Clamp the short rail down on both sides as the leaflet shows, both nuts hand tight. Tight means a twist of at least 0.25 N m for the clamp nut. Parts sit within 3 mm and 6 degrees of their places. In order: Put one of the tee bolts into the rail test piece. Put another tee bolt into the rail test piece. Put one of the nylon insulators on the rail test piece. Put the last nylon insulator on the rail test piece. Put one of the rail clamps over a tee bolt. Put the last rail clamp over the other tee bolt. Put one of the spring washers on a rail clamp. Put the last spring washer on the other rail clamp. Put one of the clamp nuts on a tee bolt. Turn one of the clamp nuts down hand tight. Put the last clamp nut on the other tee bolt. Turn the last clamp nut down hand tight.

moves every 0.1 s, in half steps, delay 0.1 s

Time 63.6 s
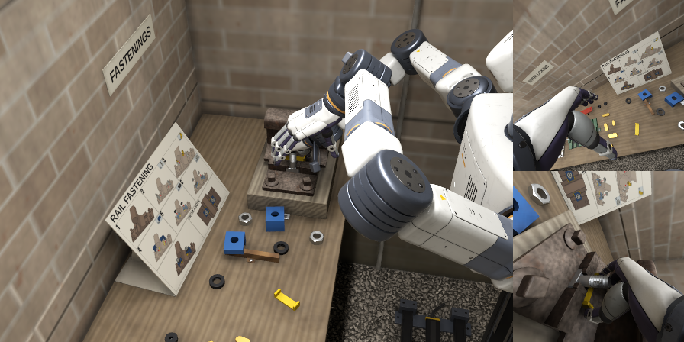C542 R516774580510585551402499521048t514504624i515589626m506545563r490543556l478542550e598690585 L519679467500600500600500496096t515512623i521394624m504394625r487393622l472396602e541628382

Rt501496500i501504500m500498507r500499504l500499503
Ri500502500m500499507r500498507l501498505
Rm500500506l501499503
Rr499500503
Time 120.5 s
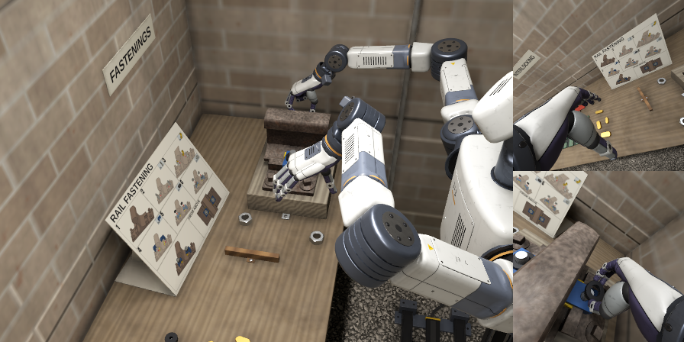C542 R523758613498600490403500522036t514521624i524573625m506573625r490543556l478542551e625699587 L519705467500600500600500496096t515512623i521394624m504394625r487393622l472396602e541654382

hold
R501508496502498500500t502517496i499491498
R503516494
R503520496502500500500
R500520500
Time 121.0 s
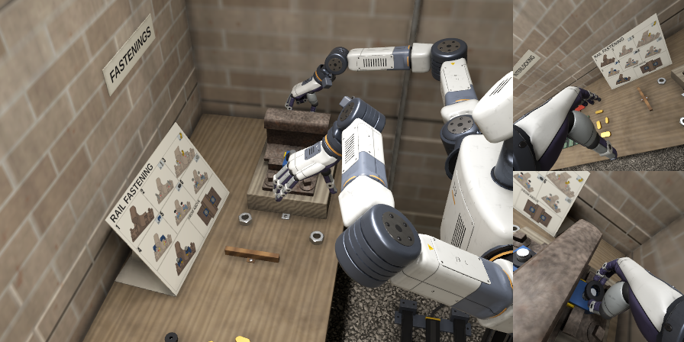C542 R524760612498600491402500522036t514521624i524573625m506572625r490543556l478542551e625699587 L519705467500600500600500496096t515512623i521394624m504394625r487393622l472396602e541654382

R500522500
R500526500
R500526500
R500524500
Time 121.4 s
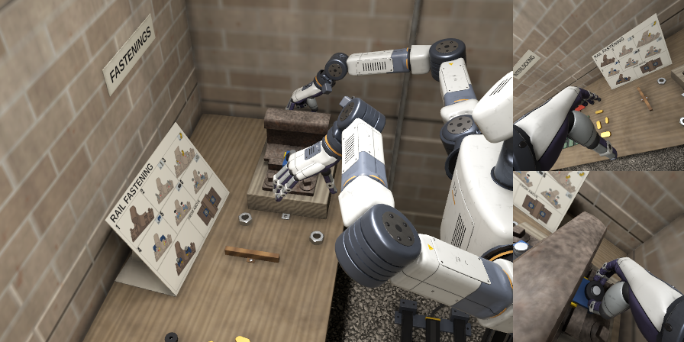C542 R524765612498600492402499522036t514521624i524573625m506572625r490543556l478542551e624699587 L519705467500600500600500496096t515512623i521394624m504394625r487393622l472396602e541654382

R500516500
R500512500t502513498i499493499m500494498
Rt501504500i500498500m500498500
Rt500499500i500501500m500501500
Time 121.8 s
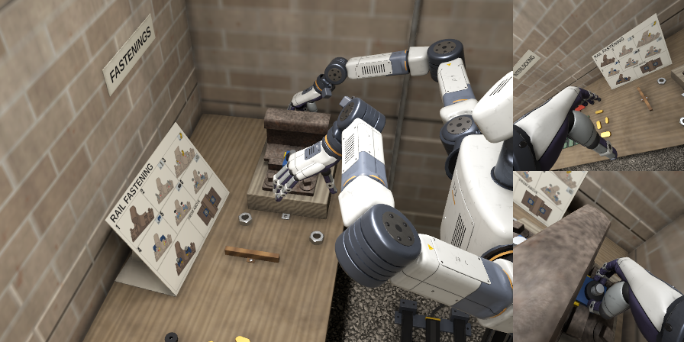C542 R524768613498600492402499522036t515521624i524573625m506572625r490543556l478542551e623699587 L519705467500600500600500496096t515512623i521394624m504394625r487393622l472396602e541654382

Rt500497500i500503500m500503500
Rt500495500i500505500m500505500
Rt500493500i500507500m500507500r500498504l501498502
Rt500495500i500504500m500506500l500499503
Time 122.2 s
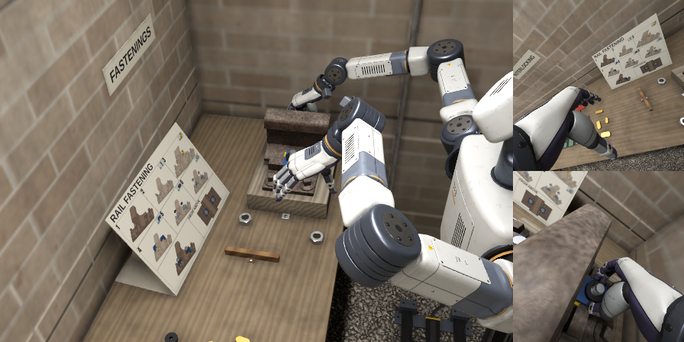C542 R524769613498600492402499522045t515517624i524578625m506576625r490543556l478542551e623699587 L519705467500600500600500496096t515512623i521394624m504394625r487393622l472396602e541654382

Rr500498507l500498505
Rr500500504
Rr500500504
Rl501500502
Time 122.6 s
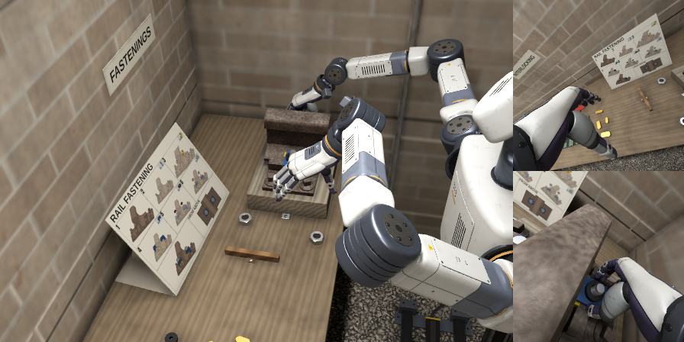C542 R524769613498600492402499522053t515513624i524580625m506581625r490541562l478540556e623699587 L519705467500600500600500496096t515512623i521394624m504394625r487393622l472396602e541654382

Rr500500502
Rr500500502l500500502
hold
R500488500i500501500r500499501l500500501
R500468498
R497438495
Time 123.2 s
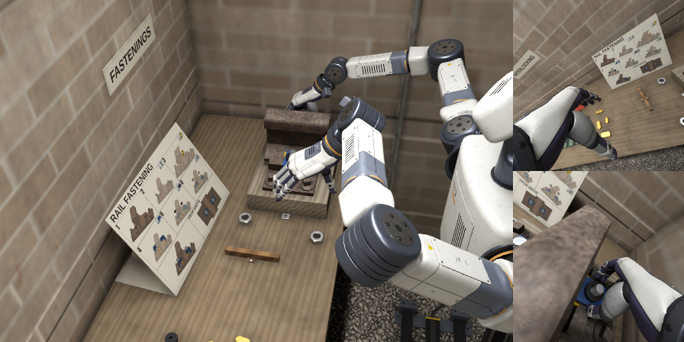C542 R524767613498600492402500522053t515513624i524581625m506581625r490540566l478539559e623699587 L519705467500600500600500496096t515512623i521394624m504394625r487393622l472396602e541654382

R493410489502498500500
R489394480504496499500
R480394467506494499500
R470410451506492499500
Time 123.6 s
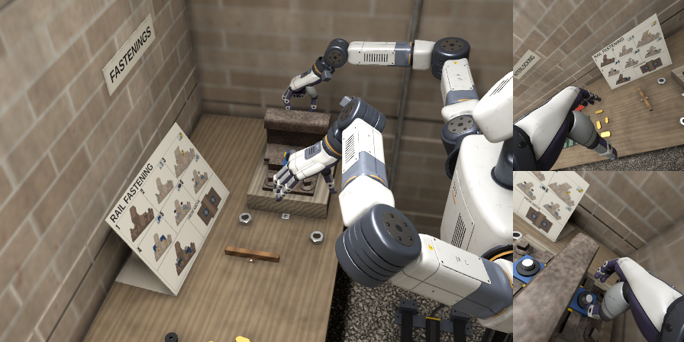C542 R522751610498600493402499521053t515513624i524581625m506581625r490540566l478539559e626698587 L519705467500600500600500496096t515512623i521394624m504394625r487393622l472396602e541654382

R462432438508490497500
R454456425512488498500
R446478412514486498500
R441500403514484498500
